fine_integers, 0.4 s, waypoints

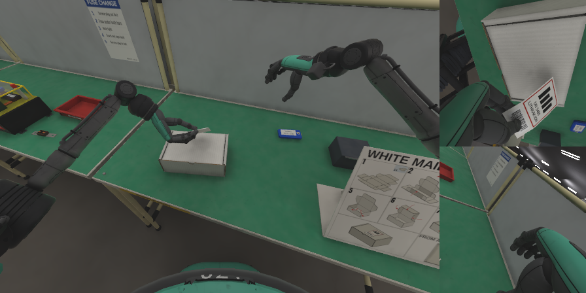R 598 -185 297, 28 19 -94, 77 54 34, 68, tips 15 5 124, 21 88 125, 4 88 125, -12 89 122, -28 91 109. L 519 89 189, 25 -94 -23, 53 -7 85, 0, tips 16 -43 124, 22 -56 126, 4 -52 124, -12 -47 122, -28 -49 109. Base. Head 0 46. Camera 103 -1 577, 66 0 -75, 0 -100 0
59794,-18480,29651,13555,26133,4517,6820,1473,502,12428,2075,8793,12536,379,8850,12488,-1238,8867,12155,-2777,9069,10871,51852,8902,18864,16714,6833,-1802,0,1620,-4314,12353,2189,-5552,12643,388,-5210,12443,-1227,-4723,12169,-2752,-4883,10912,0,0,0,11,7990

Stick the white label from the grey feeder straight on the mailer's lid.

58472,-13550,24977,12345,27901,3460,5483,1491,1276,12429,2074,8069,12535,379,8332,12489,-1236,8136,12155,-2758,8351,10942,52120,8891,18335,17720,6179,-2106,49,1594,-5023,12108,2103,-5028,12490,469,-4708,12281,-1227,-4717,12170,-2732,-4953,10908,0,12,4,26,7985
